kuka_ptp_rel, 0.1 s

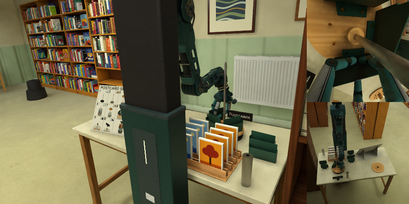R joints -1 11 86 -22 -89 -124, 427 -2 812, -23 20 -95, -50 82 29, 16, tips 0 -13 149, 10 6 150, -21 12 152. Torso joints 746. Base. Camera -695 -528 1333, 70 63 -32, 64 -76 -8

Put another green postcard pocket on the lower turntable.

PTP_REL {A1 0.00, A2 -0.04, A3 -0.39, A4 -0.01, A5 0.41, A6 0.16}
GRIP(1.0)
